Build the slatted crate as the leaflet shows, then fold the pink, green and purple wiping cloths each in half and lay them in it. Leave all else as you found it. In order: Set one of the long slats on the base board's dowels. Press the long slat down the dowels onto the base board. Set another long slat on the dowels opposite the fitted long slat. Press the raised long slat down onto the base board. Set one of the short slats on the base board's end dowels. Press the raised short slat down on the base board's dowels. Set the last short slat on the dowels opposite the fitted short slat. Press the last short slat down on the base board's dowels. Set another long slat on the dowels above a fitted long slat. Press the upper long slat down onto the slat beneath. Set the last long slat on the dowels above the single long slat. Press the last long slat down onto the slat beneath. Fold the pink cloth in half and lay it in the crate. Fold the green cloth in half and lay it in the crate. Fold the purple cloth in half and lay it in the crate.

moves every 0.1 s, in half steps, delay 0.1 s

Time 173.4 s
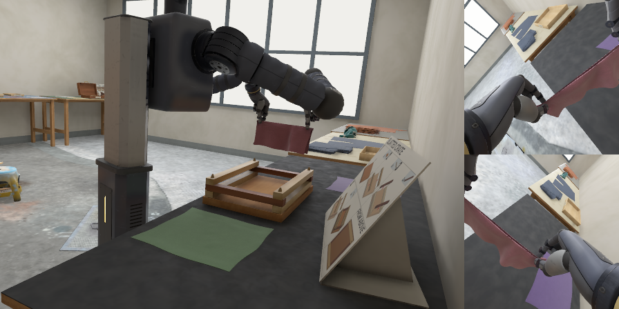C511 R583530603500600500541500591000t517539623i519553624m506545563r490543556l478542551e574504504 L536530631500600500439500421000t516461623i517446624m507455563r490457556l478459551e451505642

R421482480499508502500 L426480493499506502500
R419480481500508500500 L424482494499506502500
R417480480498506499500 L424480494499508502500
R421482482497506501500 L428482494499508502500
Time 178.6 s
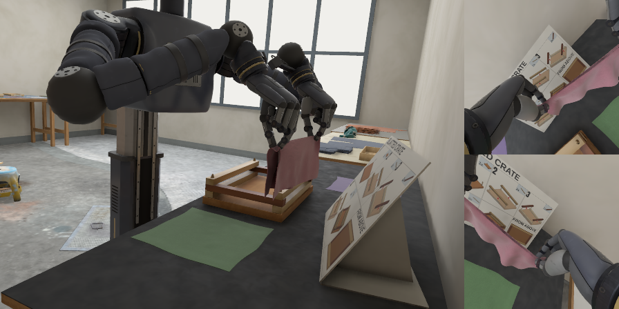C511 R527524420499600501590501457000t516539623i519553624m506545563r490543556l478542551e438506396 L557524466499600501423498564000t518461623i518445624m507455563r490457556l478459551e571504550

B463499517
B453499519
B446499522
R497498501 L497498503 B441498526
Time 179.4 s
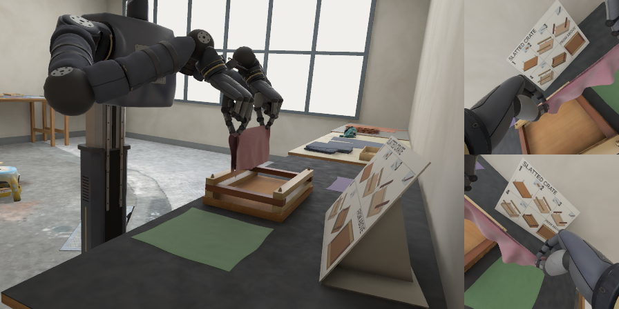C511 R503523464499600500596501471000t516539623i519553624m506545563r490543556l478542551e420506426 L525523514499600501414499551000t518461623i518445624m507455563r490457556l478459551e527504598

L501500498 B445499523
B452499520
B461499517
R502502496 L503502497 B471499513
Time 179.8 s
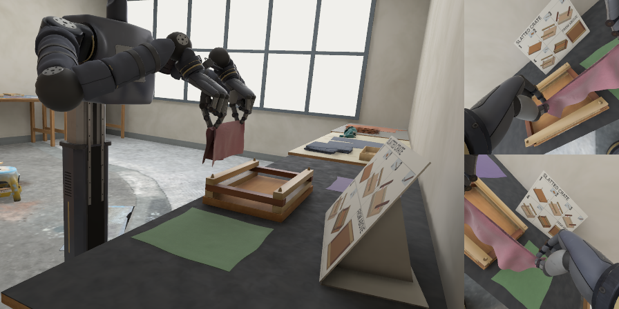C511 R490523482500600500597500477000t516539623i519553624m506545563r490543556l478542551e410506438 L508523534499600500411499545000t518461623i518445624m507455563r490457556l478459551e505504618

B482500507
R504504495 B493500503
hold
hold
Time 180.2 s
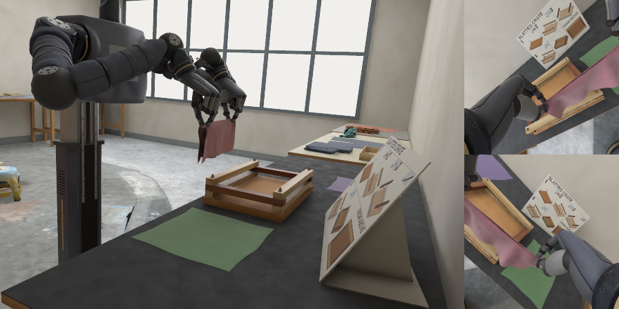C511 R486523485500600500598500478000t516539623i519553624m506545563r490543556l478542551e407506441 L504523537499600500410499544000t518461623i518445624m507455563r490457556l478459551e501504621

hold
hold
hold
hold
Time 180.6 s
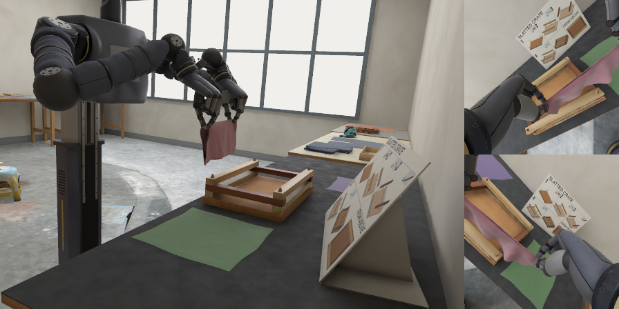C511 R487523485499600500598501479000t516539623i519553624m506545563r490543556l478542551e407506441 L505523537499600501410499544000t518461623i518445624m507455563r490457556l478459551e501504621

hold
R509502509 L511502509
R516502523499502497500 L521502521499502497500
R528500541498506495500 L535502538498506495500
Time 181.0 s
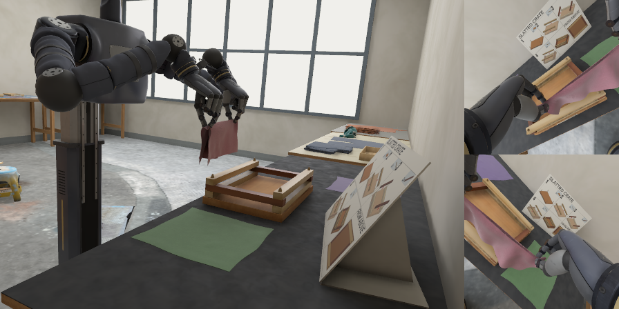C511 R489524487500600500598500478000t516539623i519553624m506545563r490543556l478542551e410506442 L507524539500600501410500544000t518461623i518445624m507455563r490457556l478459551e500504625

R539502555496506494500 L549502551496506494500
R545504560496506494500 L556504556496506494500
R544504562499508493500 L558506555496508494500
R543504559499508493500 L557504554497508492500
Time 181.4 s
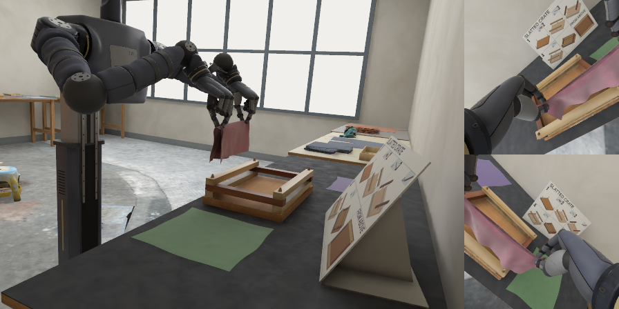C511 R497524498504600498596496474000t516539623i519553624m506545563r490543556l478542551e419508449 L518524549504600498413504548000t518461623i518445624m507455563r490457556l478459551e497502637

R542504558497506492500 L555502553497508492500
R542504558497506492500 L555502553496506494500
R541506556496506494500e542494548 L551506552496506494500
R527512538498504495500e525496531 L536512536498504495500
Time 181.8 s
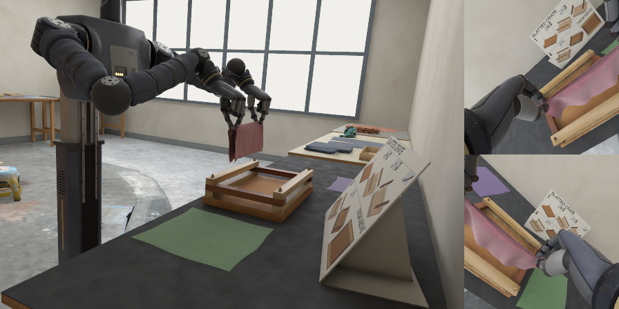C511 R507525511509599496594490469000t516539623i519553624m506545563r490543556l478542551e430508461 L531525560509600495416510553000t518461623i518445624m507455563r490457556l478459551e490497652

R512518517 L517518516
R502512501 L504512502
R499504497
hold
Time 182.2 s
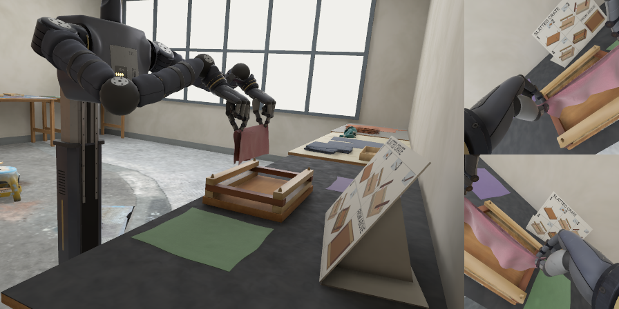C511 R510528515511599495594488468000t516539623i519553624m506545563r490543556l478542551e433508465 L534528564510599495417512554000t518461623i518445624m507455563r490457556l478459551e487496657

hold
hold
R497514501499502497500 L497514501499500497500
R494530499498502495500 L496530500498500495500
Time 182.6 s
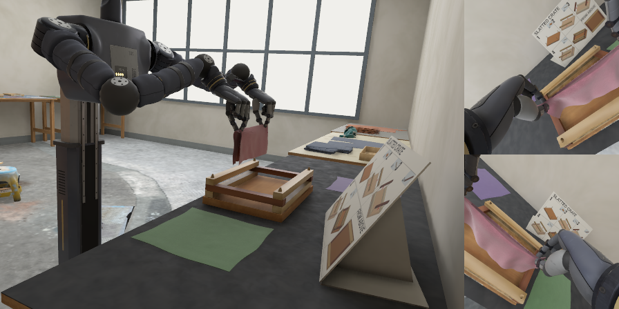C511 R510529515512599494594487467000t516539623i519553624m506545563r490543556l478542551e433509465 L534529564511599495417512554000t518461623i518445624m507455563r490457556l478459551e487496657

R493542501496500494500 L495542502497500492500
R492550503495500491500 L494550504495500491500e484504517
R492554503496500489500 L493554506495500491500
R494554504496500489500 L494554504496502489500
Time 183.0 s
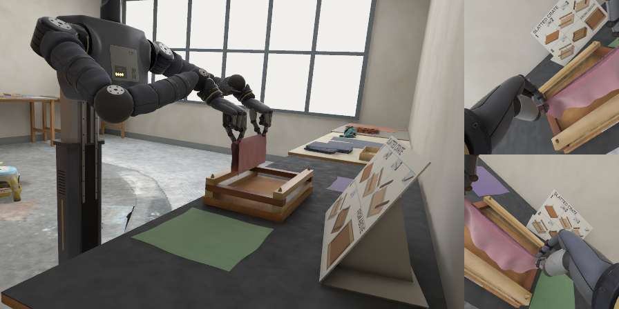C511 R509538515517598492593481467000t516540623i519553624m506545563r490543556l478542551e430514465 L534538564516598492418518554000t518461623i518445624m507455563r490457556l478459551e484497659

R497550501495500491500 L497550501496502489500
R503546497496500494500 L503546499497500492500
R511542494496500494500e489512500 L511540494496500494500
R515538491496500494500e494506499 L517538492496500494500
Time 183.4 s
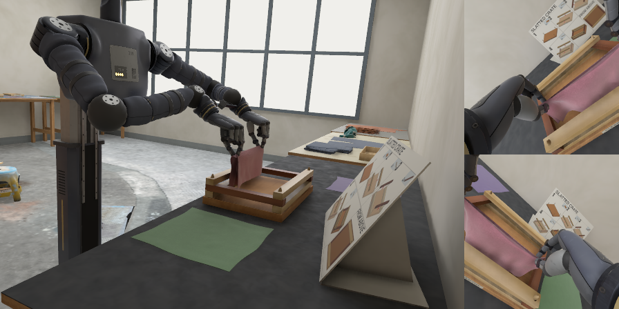C511 R510549515523597489591475468000t516540623i519553624m506545563r490543556l478542551e426519465 L534549564523597489419525554000t518461623i518445624m507455563r490457556l478459551e481501661

R520534489498500495500 L521534492498500495500
R524530487500500496500 L523530488498500495500
R525528487500500496500 L525528487
R525528487497500497500 L528528486497500497500
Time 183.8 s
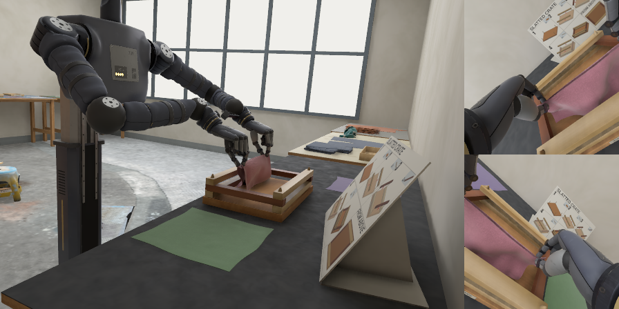C511 R515557512527596487590471469000t516540623i519553624m506545563r490543556l478542551e425521466 L540557561526596487421529553000t518461623i518445624m507455563r490457556l478459551e481508657

R528528486497500497500 L528528486
R528528486498500495500 L525528487497498497500
R525528487 L527526488498498495500
R525528487500500496500 L527528488500500496500
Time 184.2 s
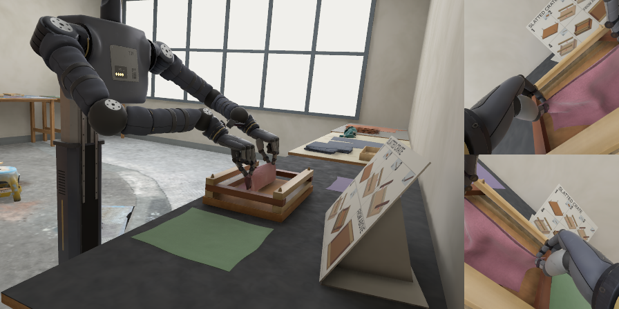C511 R521563510529595485590468469000t516540623i519553624m506545563r490543556l478542551e425522468 L545563559529595485421532552000t518460623i518445624m507455563r490457556l478459551e482512653

R526526486498500495500 L527528488500500496500
R526528486e508498510 L528526486497500497500
R526528486499500497500 L528528486497500497500
R528526486498500495500 L527528488498500495500
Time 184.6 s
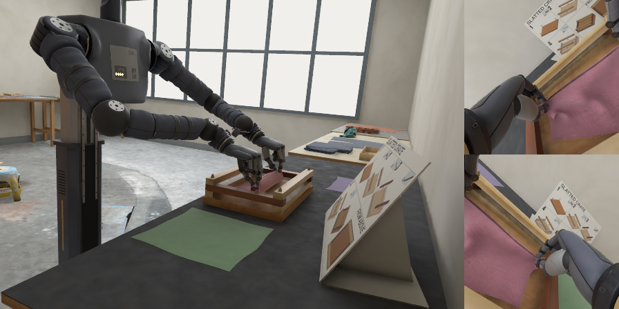C511 R527569506531594484589465469000t516540623i519553624m506545563r490543556l478542551e426523471 L551569556531594484422535552000t518460623i518445624m507455563r490457556l478459551e482516648

R525528487 L525528487
R525526487497500497500 L525526487497500497500
R523524488 L523522488498500495500
R518520490500500496500 L519520491
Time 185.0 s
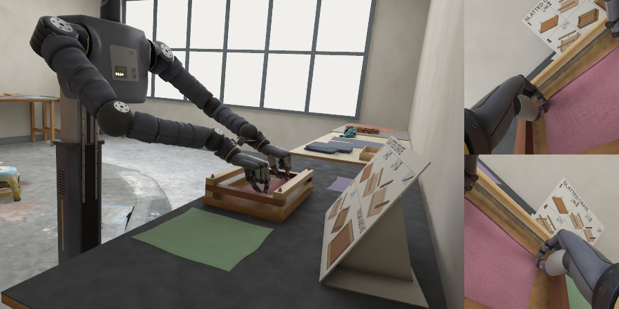C511 R533575503534593483588463470000t516540623i519553624m506545563r490543556l478542551e428524474 L557575552534593483423538552000t518460623i518445624m507455563r490457556l478459551e483521642

R510510493 L511510496
L503502499
R500500500
hold
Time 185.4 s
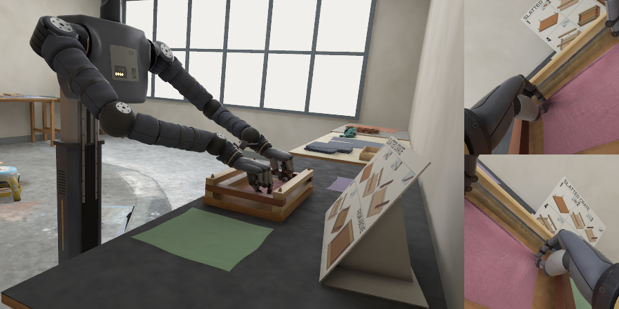C511 R535577503535592483587461470000t516540623i519553624m506545563r490543556l478542551e429524476 L559577552535592483423539551000t518460623i518445625m507455563r490457556l478459551e483523639

hold
Rt501508497i499493497m500500502r500499502l500499501 Lt499492496i500509496m500500503r500501502l500501501
Rt500495500i497505500m500499507r500499504l501498506 Lt498505500i498496500m500501506r500502506l501501503
Rt500487501i497514501m500499507r500498508l501498505 Lt498513501i498488501m500501510r500501506l501502507
Rt500485501i497515501l500499504 Lt498515501i498486501m500501505r500502508l501501505
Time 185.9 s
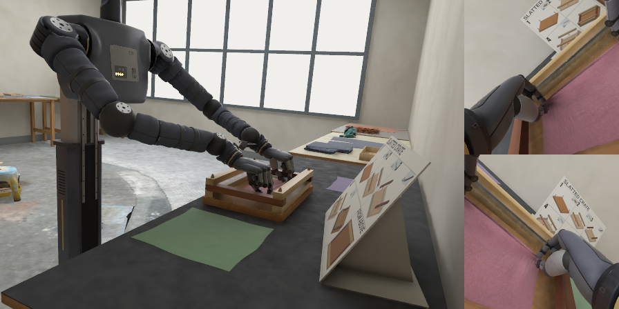C511 R535577503535592483587461470000t515538623i517555624m506544567r490542559l479540554e429524476 L559577552535592483423539551000t517462623i516444624m507456567r490459559l478460553e483523639

Rm500500502l500500502 Lr500501505
Rt499490501i499504500m500500502r500500502l500500502 Lt499511501m500500502l500500502
Rt500491502m500500502r500500502 Lt499510501i500499500r500500502
Rt500491502m500500502l500500502 L500504500r500500501l500500502
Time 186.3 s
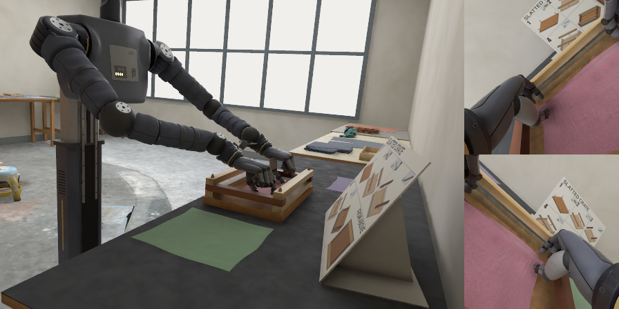C511 R535576502535592483587461470012t515529623i515568625m506544571r490541565l478539557e429524476 L559577552535592483423539551013t515472623i515431625m507457572r490460565l479461558e483523639

Rt500491502m500500502 Lt499509502i500501500m499500502
Rm500500502 Lt499509502
Rt500491501l501500501
hold
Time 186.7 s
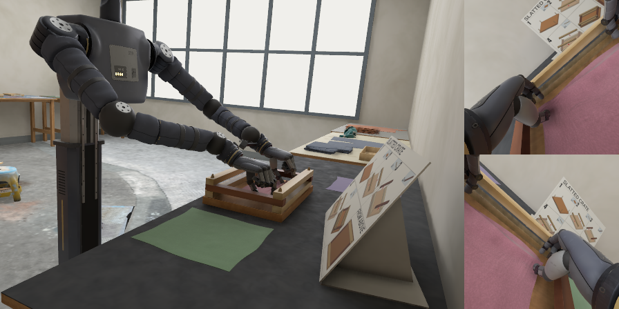C511 R535576503535592483587461470014t515527624i515568625m507543573r490541566l478539559e429524476 L559576551535592483423539551015t515474624i515431625m506457574r490460566l478461559e483523639

Rt500491501
R500506500t500491502 L500506500t500508502
R506500496t500491502 L505500498
R511492494t500491502 L511492496
R509478495 L508478497e514482504
R503462499 L503462497t500502500
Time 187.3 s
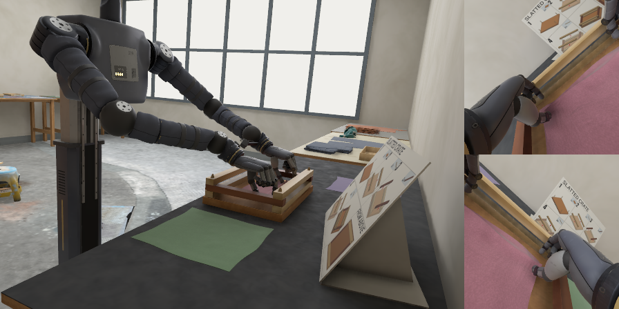C511 R536575502535592483587461470022t515520625i515568625m507543574r490541566l479539559e430523476 L561575551535592483423538551022t515481626i515431625m506457574r490460566l479461559e485521639

R497446501t500504499e507478479 L497446501t500496499
R492438503t500507499 L490436502t500493499
R489428506 L489426506t500494499
R488422508 L487422505
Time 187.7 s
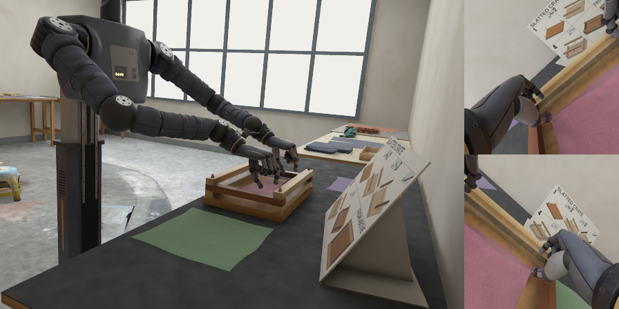C511 R536565502535592483587461470020t515521625i515568625m507543574r490541566l479539559e430519472 L560564551535592483423539551019t515479625i515431625m506457574r490460566l479461559e486516642

R489434504 L489436506
R492454503e506480487 L491456505
R495478502 L497478503
hold
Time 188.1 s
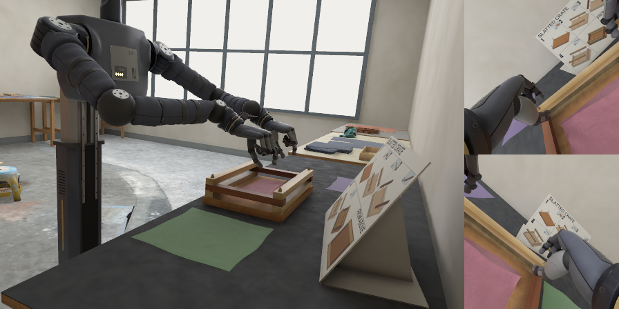C511 R533550503535592483587461470017t515524625i515568625m507543574r490541566l479539559e431515468 L558550553535592483423539551016t515475625i515431625m506457574r490460566l479461559e488510646

L501500498
hold
hold
R500500500
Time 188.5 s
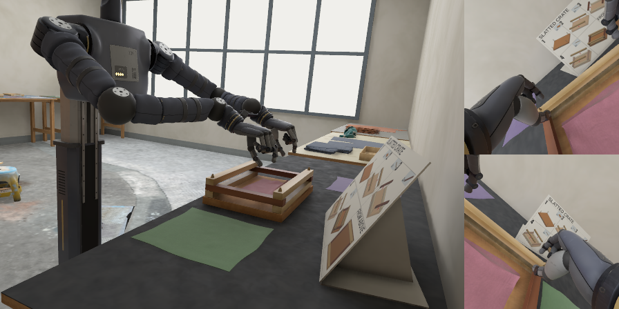C511 R533550503535592483587461470017t515524625i515568625m507543574r490541566l479539559e431515468 L558549552535592483423539551016t515475625i515431625m506457574r490460566l479461559e488510646

R497500492499500502500t500492499i500509500 L494502493t500508500i500492500
R488502479501500503500t500483499i500517500 L488504479501500503500t500517500i500483500
R474506455504500506500t500484500 L474506455504500506500
R458512428505500509500t500490500e458496442 L457510426505500509500e519520447
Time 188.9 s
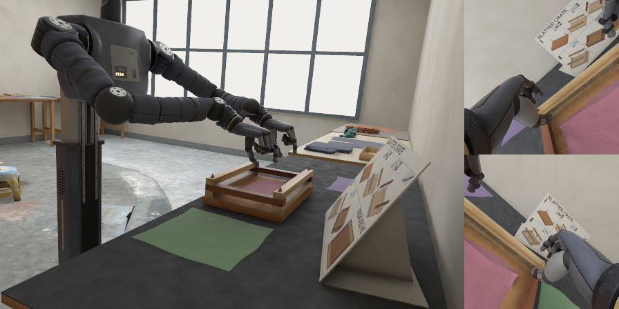C511 R531550500534593483588463470033t515514624i515580625m507544574r490541566l479539559e430515466 L556550549534593483423537552032t515485625i515420626m506457574r490460566l479461559e488511645

R447514408506502511500e444490429 L444514405506502511500
R441516398507502514500e436488429 L441514397508502512500
R439516398507500514500e430486431 L440516396507500514500
R438516399507500514500e429480435 L440518396505500513500
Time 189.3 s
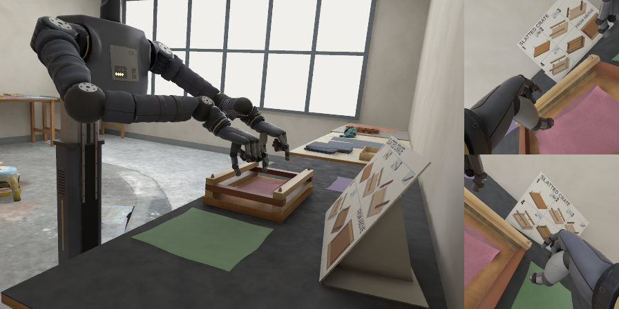C511 R517554477524596488591474467042t515508624i515585625m507544574r490541566l479539559e414512448 L541554526523597488420526554042t515492625i515414625m506457574r490460566l479461559e493517624

R440516400507500514500e430476442 L440516396505502513500
R441516398507500514500e431474449 L440516396508502512500
R439516398507502514500e432472456 L440516394508500512500
R439516398507502514500e434470461 L440516394507500514500
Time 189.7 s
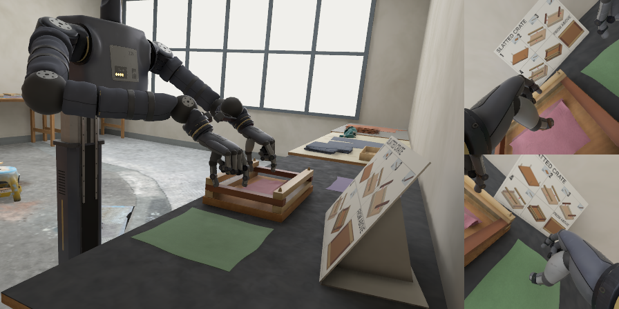C511 R504558458515599493593484466042t515508624i515585625m507544574r490541566l479539559e402508439 L529558506515599493419517556042t515492625i515414625m506457574r490460566l479461559e493521607

R439518398505500513500e438470467 L440516396505500513500
R439518398505500513500 L439516398505502513500
R443522404508502512500 L443522402506502511500
R451532414506502511500 L449532413506500511500
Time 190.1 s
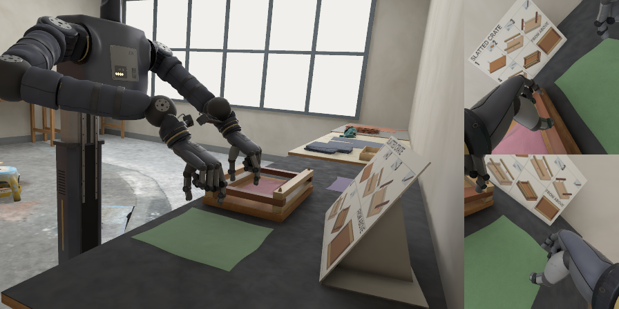C511 R490562436505600497593495465042t515508624i515585625m507544574r490541566l479539559e388502432 L515561483504600498418505557042t515492625i515414625m506457574r490460566l479461559e488521582

R465538440503500508500 L465538438503500508500e477484435
R485538476 L486538474e499482473
R497530497499500502500 L499530497e506490496
hold
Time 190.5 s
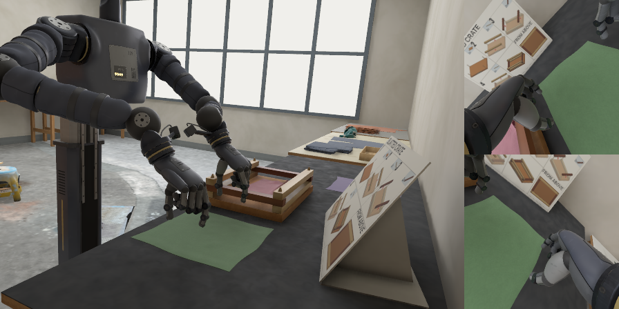C511 R483570425500600500594500465042t515508624i515585625m507544574r490541566l479539559e382501431 L508570472500600500418500557042t515492625i515414625m506457574r490460566l479461559e483518567

hold
hold
hold
hold
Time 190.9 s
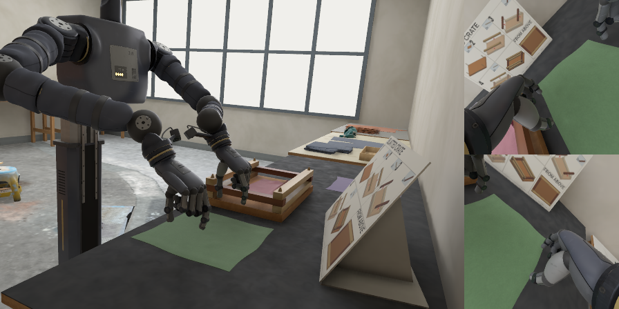C511 R483570425500600500593500464042t515508624i515585625m507544574r490541566l479539559e383502431 L508570472500600500418500557042t515492625i515414625m506457574r490460566l479461559e483517568

hold
R501498503 L501500503
hold
hold
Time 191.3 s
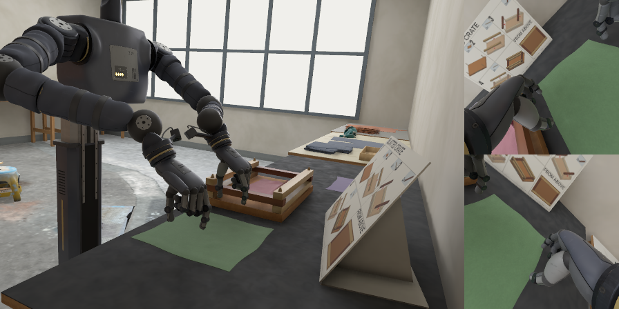C511 R484570426500600500593500464042t515508624i515585625m507544574r490541566l479539559e383502431 L508570472500600500418500557042t515492625i515414625m506457574r490460566l479461559e483518568

hold
hold
R497514501 L497514501e503496499
R496532500 L494532499e502492495
R493548501502500501500 L492546499502500501500e501490492
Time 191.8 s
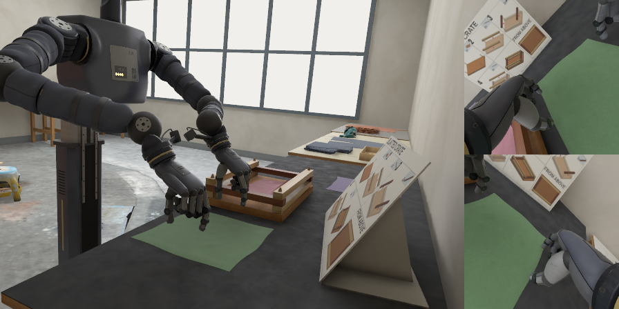C511 R483574426500600500593500465042t515508624i515585625m507544574r490541566l479539559e383503432 L508574473500600500418500557042t515492625i515414625m506457574r490460566l479461559e483517567

R491556500 L492552499e499490488
R494550499 L494548499e497494488
R496538498499500502500 L497538501e495500491
R498526499 L499526502
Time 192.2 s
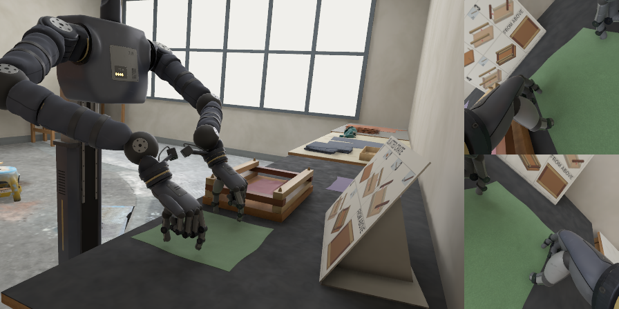C511 R482584425499600500593501464042t515508624i515585625m507544574r490541566l479539559e384507433 L506584472500600501418499557042t515492625i515414625m506457574r490460566l479461559e483516565

R499518502 L499518502
hold
R500514500
Ri501500501
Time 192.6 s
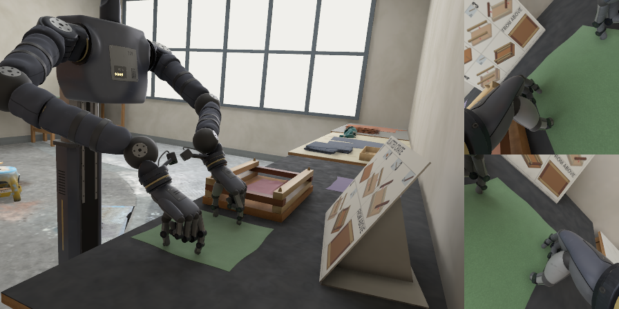C511 R482585426499600500593501464042t515508624i515585625m507544574r490541566l479539559e385508434 L506585472500600500418500557041t514492625i515414625m506457574r490460566l479461559e482516564

Ri501501501 L502514501
Rt501506500i501495500 Lt501496500i501505501
Rt500511500 Li501506500
Rt500502500i500499500
Rt501507500i501494500m500500499r500500499l500500499 Lt501491500
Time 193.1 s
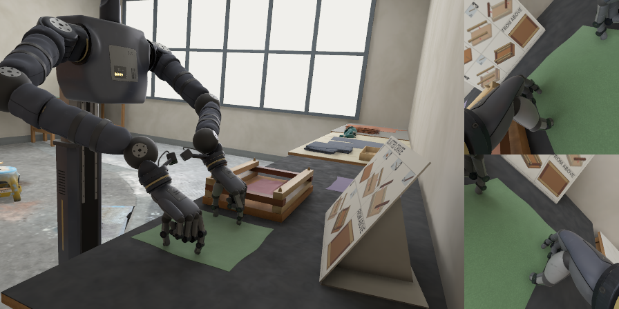C511 R482585425500600500593500464042t515508624i515584625m507544574r490541566l479539559e385508434 L506585472500600500418500557041t514492624i515414625m506457574r490460566l479461559e482516564

Rt501511500i501489500m500500497r500500497l500500497 Lt501497500i501503500
Rt501513500i501488500 Lt501493500i501508500m501500498r500500498l500500499
Rm500500497r500500497 Lt501488500i501512500m501500497r500500497l501500497
Rt501513499i501489499m500500497r500500497l501501498
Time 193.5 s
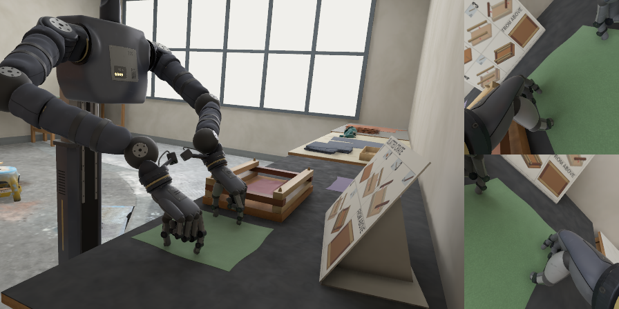C511 R482585425500600500593500464038t514510624i515581625m507544571r490540563l479539557e385508434 L506585472500600500418500557041t514492624i515415625m506457573r490460565l478460559e482516564

Rt501512499i501490499m500500497l501501498 Li501512500m500500497r500500497
Rt501512499i501490499m500500497r500500497l501501498 Lt501488499i501511499m500500497r500500497l500500498
Rt501512499i501491499m500500497r500500497l500500498 L502516501i501510499m500500497l500500498
Rt501512499i501490499m500500497l500500498 Lt501488499i501510499m500500497r500500497l500499498
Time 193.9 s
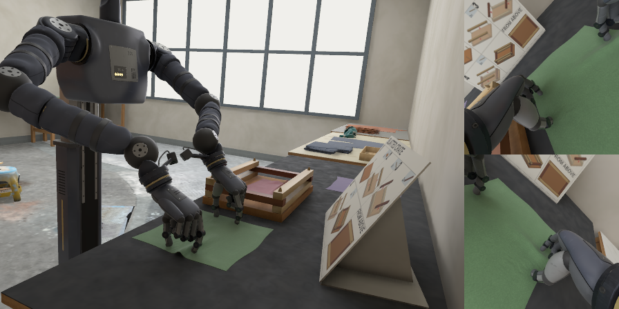C511 R482585426499600500593501464030t514515624i515575625m507544567r490540560l479540554e385508434 L506585472500600500418500557035t514489624i515421625m507457569r490460561l479460555e482516564

Rt501512499i501491499m500500497r500501497l500500498 Lt502487499i501510499m500500497l500499498
Rt501515498i501491499l500501498 Lt502486499i501512499m500500497r500499497l500499498
Rt502521496i502487497m500501498 Lt502480497i502517497m500500497l500499498
Rt502522496i501487497r499501499 L502516501501500503500t502479497i501517497r500499498l500499498
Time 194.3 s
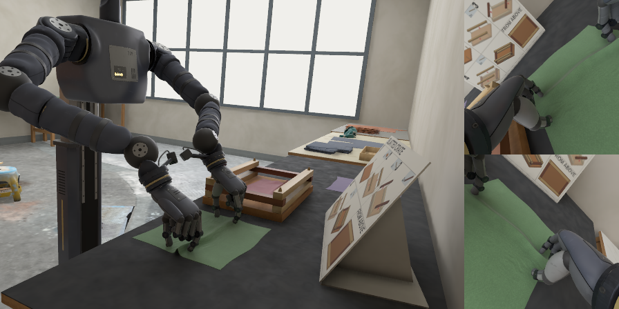C511 R481585426499600500593501464023t514517624i516567624m507544564r490541557l479541552e385508434 L506585472500600500418500557029t514485624i516427625m507457566r490460559l478459553e482516564

Rt502522496i501490497l500501499 L504514500t502479496i501514497m500499498r500499498
Rt502518497i500494499r499501499 Lt503479496i501508498
Rt502515497i501495499r500501499 Lt503481496i501506499r500499499
Rt502516496 Lt502485497i500505499m500499499r499498499
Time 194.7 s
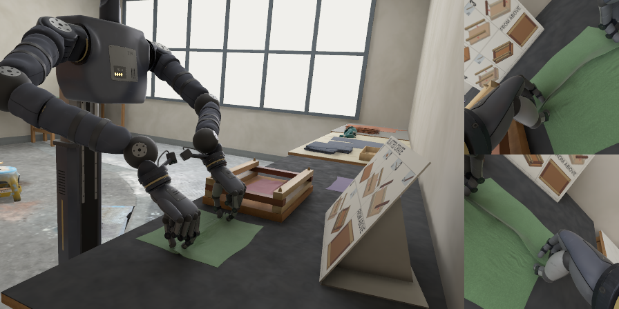C511 R481585426498600500593502464007t515528623i517554621m507545563r490542556l478542551e385508434 L505585473498600500418498557005t515470622i517444621m507456563r490459556l478458551e482516564

Rt502516496i501496499 Lt501489498i500505500
Rt501513497i500496499r500501500 Lt501491498i500505499
Ri500496499 Lt501490498i501505499
Rt501510497i500496499 Lt501488497i501507498
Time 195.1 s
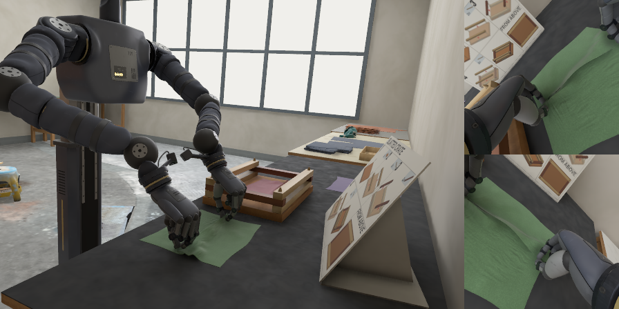C511 R481585426498600500593502465000t516538622i518550621m507545563r490543556l478542551e385508434 L506585472499600500418499557000t515464622i517447622m507455562r490457556l478458551e482516565

Rt501511497i500495499
Lt501488497i501508498
Rt502512497i501495499
Rt501513496i501494498 Lt501487496i501509497
Lt502486495i502510496
Rt501514495i501493497
R504510495
R504504495 L504506500
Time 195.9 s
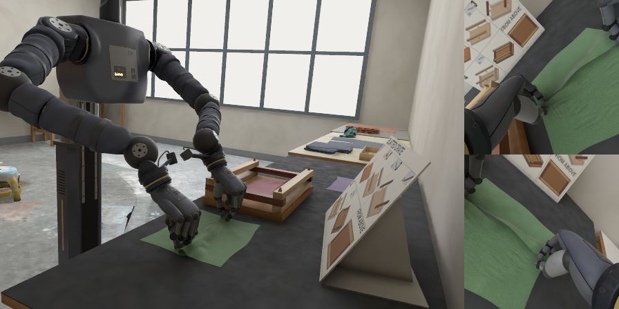C511 R481585426499600500593501465000t515538622i518549621m507545563r490543556l478542551e385508434 L506585472499600500418499557000t516463623i518448623m507455562r490457556l478458551e482516565

R502496495 L505496502
R502484495 L504486502
R501474498 L501476503501500498500
R497466501 L500466504
